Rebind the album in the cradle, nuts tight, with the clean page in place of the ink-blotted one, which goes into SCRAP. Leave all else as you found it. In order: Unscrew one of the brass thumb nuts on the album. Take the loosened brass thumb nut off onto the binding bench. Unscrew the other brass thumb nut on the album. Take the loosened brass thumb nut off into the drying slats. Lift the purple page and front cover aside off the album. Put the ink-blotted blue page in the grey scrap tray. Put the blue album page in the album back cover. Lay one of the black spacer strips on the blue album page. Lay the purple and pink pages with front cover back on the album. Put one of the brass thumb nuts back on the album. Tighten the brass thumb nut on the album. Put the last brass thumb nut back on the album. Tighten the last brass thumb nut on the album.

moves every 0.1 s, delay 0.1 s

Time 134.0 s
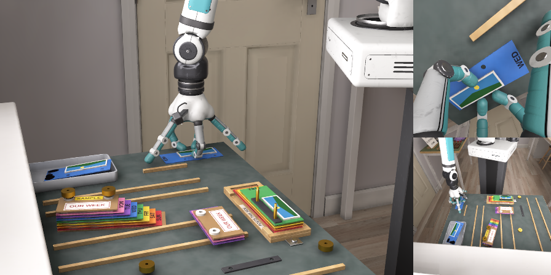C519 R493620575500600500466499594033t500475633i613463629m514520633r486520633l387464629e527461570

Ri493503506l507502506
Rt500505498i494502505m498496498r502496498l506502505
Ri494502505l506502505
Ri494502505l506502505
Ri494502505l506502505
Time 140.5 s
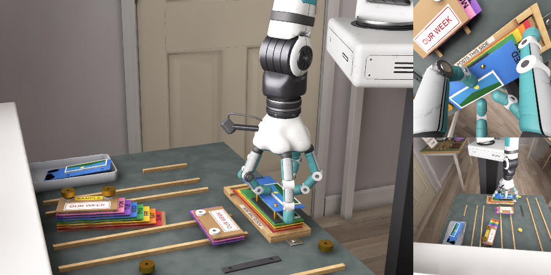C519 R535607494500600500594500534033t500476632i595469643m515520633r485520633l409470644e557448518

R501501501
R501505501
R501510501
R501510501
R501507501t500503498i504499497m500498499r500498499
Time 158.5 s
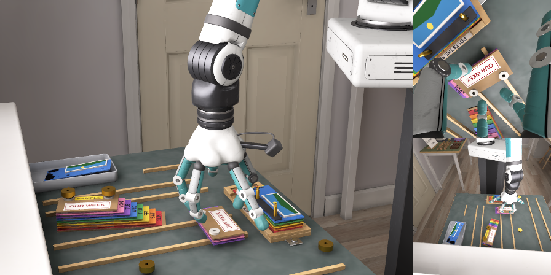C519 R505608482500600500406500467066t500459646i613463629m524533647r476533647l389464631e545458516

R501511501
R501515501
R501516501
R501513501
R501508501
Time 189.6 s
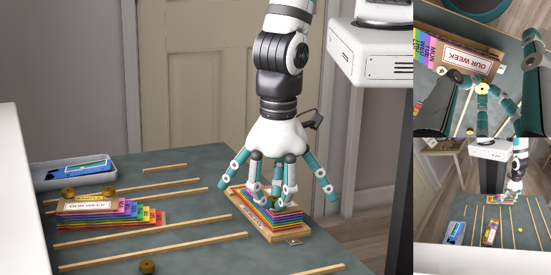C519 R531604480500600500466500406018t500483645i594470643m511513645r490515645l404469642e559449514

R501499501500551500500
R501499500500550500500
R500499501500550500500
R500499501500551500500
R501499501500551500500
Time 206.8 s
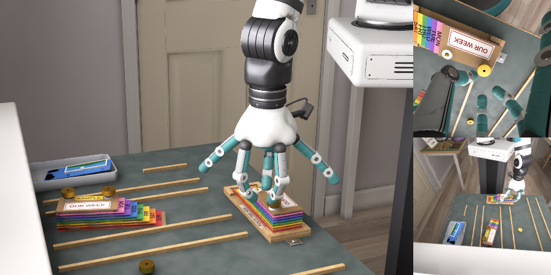C519 R524598476500600500481500402036t500474646i612464629m515522647r485522646l388464630e558448516

R454505474500465500500
R453505475500465501500
R453505475499465501500
R454504474499465501500
R456505475500466501500
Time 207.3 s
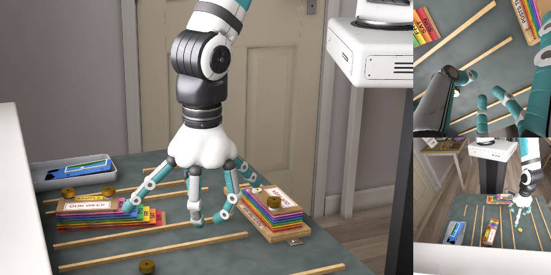C519 R498601461501600500546500411036t500474646i612463629m515522647r485521646l388464630e545462509

R462509478500472501500
R470513483499480500500
R482514491499490501500
R493512497
R500506500
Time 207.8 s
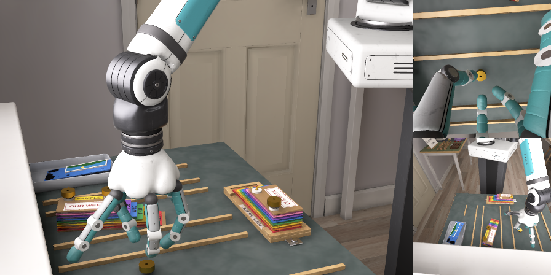C519 R478608451501600501580500440036t500474646i612464629m515522647r484521646l388464630e536480504

hold
R501499501500500500500
hold
hold
R501504501
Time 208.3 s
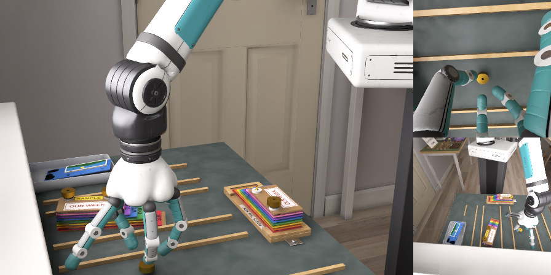C519 R478610451500600500580500440036t500474646i612464629m515522647r484521646l388464630e536481504

R501509501
R501512501
R501512501
R501510501
R501506501
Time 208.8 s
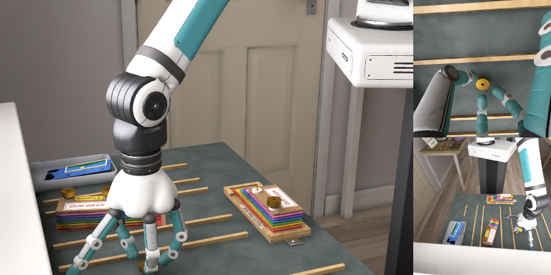C519 R478615451500600500580500440036t500474646i612464629m515522647r484521646l388464630e534485503

R501502501
R501500501
Rt500501500m499499500r500499500
Rt500505500m497496500r502497500
hold
Rt500505500m497496500r503497500
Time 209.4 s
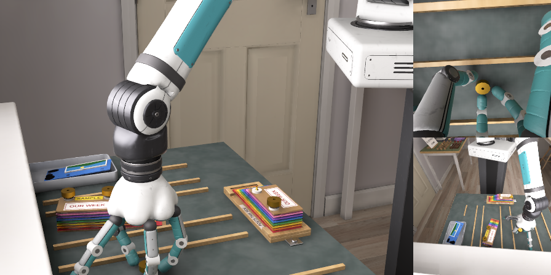C519 R478617451500600500580500440034t500476646i612464629m515520647r485521646l388464630e534486503

Rt500504500m497496500r503496500
Rm498496500
Rt500501500m500499500r500499500
Rt500508496i497501503m496494496r504495497l502501502
R501499501t500513493i495502505m493490494r506491495l506502505
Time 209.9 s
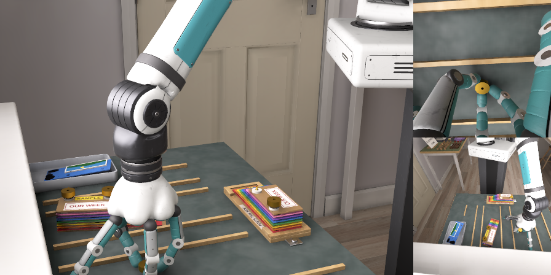C519 R478617451500600500580500440023t500482647i612464629m511516647r488516646l388464630e534486503

R501496501t500513493i494502505m493490494r507491494
R501492501i494502505m493490494l506502505
R501491501t500511494i494502505l506502505
R501493501i494502505r506492495l506502505
R501495500i494502504l506502504
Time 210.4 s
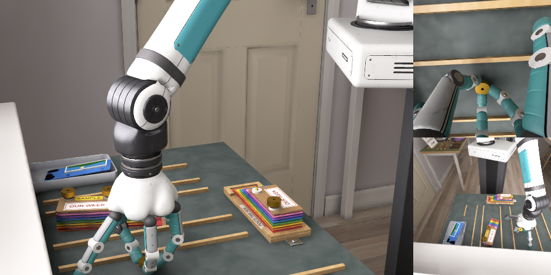C519 R478615451500600500580500440019t500484645i605466636m511515646r489515645l395466636e535485503

Ri494502504m493491494l507502504
Ri495501503l506502504
Ri494502503l506502504
R501497501
R501490501i496501502l502500501
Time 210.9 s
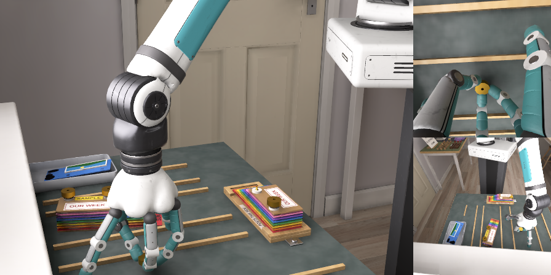C519 R478614451500600500580500440019t500484645i596469642m511515646r489515645l405469642e535484503

R501482502i495501502
R502473503500499500500
R505468505500497500500
R515474515500491500500r506493495l501500500
R525482524500484500500
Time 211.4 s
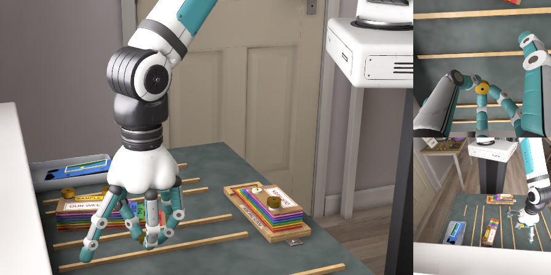C519 R479603452500600500581500442019t500484645i589471645m511515646r489515645l407469644e537476506

R531490531500479500500
R533496534500476500500l502501501
R534499535500475499500
R535499534500475499500r507492495l503501501
R535499534500475500500
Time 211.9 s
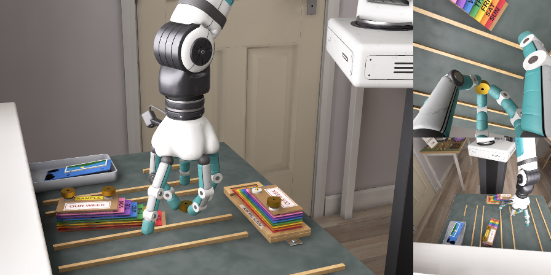C519 R495599468500600500598500478019t500484645i589471645m511515646r489515645l409470644e545459513

R535499535500475500500
R535499535501475500500
R534499535501475500500
R533499533500475500500
R530500531500478499500
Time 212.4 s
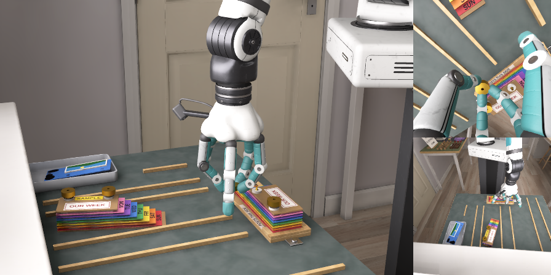C519 R514599487500600500596500526019t500484645i589471645m511515646r489515645l411471645e553448521

R522503523500486499500
R514504514
R507502506501499500500
R502500502
hold
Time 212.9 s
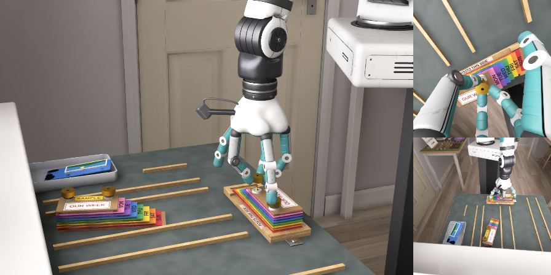C519 R525600497500600500588500547019t500484645i589471645m511515646r489515645l411471645e556445525

hold
R500502500
R500505500
R500506500
R500504501
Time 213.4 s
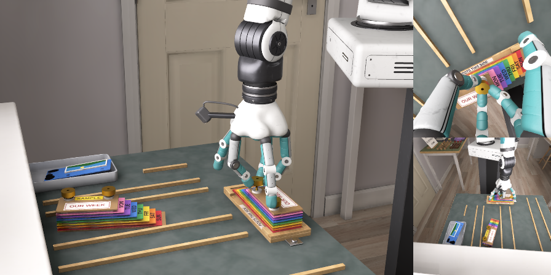C519 R524602497500600501588500547019t500484645i589471645m511515646r489515645l411471645e555446524

R501502501
hold
hold
R501499501499521500500m492492495r507493495
R501499501500543500500
R501499501500550500500
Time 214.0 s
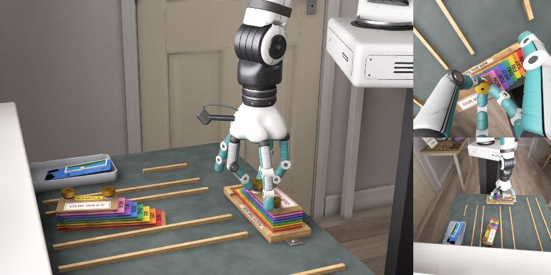C519 R524603497500600500594500535019t500484645i589471645m511514646r490515645l411471645e554446523

R501499501500550500500
R501499501500551500500
R501500501500551500500t500510494r506493495
R501499501500550500500t500510495
R501499501500550500500r505493496
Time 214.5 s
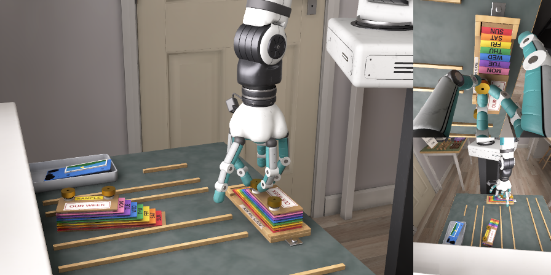C519 R524603497500600500582500443019t500484645i589471645m511515646r490515645l411471645e554447523

R501500501500550500500
R501499501500550500500
R501499501500551500500
R501500501500551500500t501509495m493493495
R501500501500550500500
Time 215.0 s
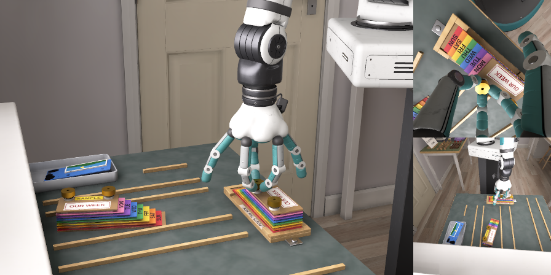C519 R525603497500600500499500400019t500484646i589471645m510515646r489515645l411471645e554446523

R501500501500550500500t501508495m493494495r505494496
R501500501500550500500
R501499501500551500500
R501499501500551500500t501510495m492492495r506492495
R501500501500550500500t501512494m491490494r507491494
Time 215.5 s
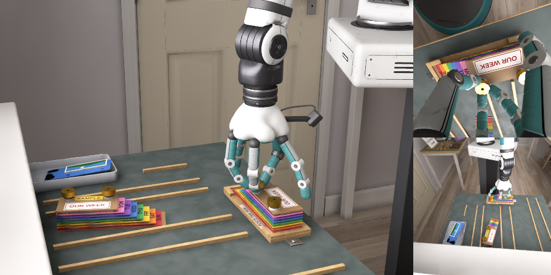C519 R525603497500600500417500444019t500484645i589471645m510515646r489515645l411471645e554446523

R501499501500550500500t501512493m491490493
R501499501500551500500t501512493
R501500501500551500500t501511494m492491494
R500500500500550500500
R500499501500550500500
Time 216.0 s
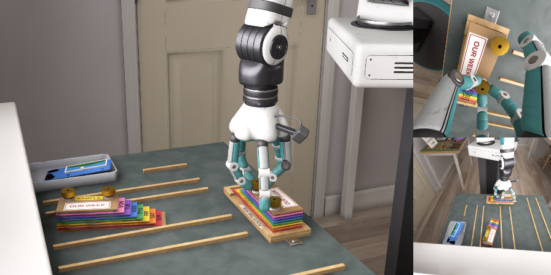C519 R525603497500600500407500537019t500484645i589471645m511515646r490515645l411471645e554446523

R501499501500551500500t501510494m492492494r506492495
R501500501500551500500
R500500501500550500500
R500499501500550500500
R501499501500550500500t501512494m491491494r507492495
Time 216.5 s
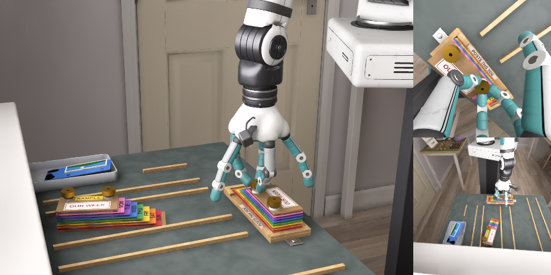C519 R525603497500600500478500597019t500484645i589471645m510514646r489514645l411471645e554447523

R501500501500550500500
R501500501500546500500t500509496m494494496r505494496
R501499501500529500500t500502499m498498499r501498499
R501499501500511500500t500499500m500501500r499500500
Rr499501500
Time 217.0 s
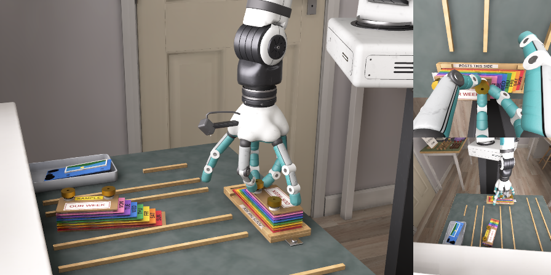C519 R525603497500600500557500582019t500483646i589471645m511515646r489515645l411471645e554447523

Rt500499500m500501500
Rt500499499
R500500500500495501500t500497499m502503499r498503500
R500500500500476501500t500493500i509497495m504505500r497505501l491497495
R501499501500458500500i516495491r497505501l484495491
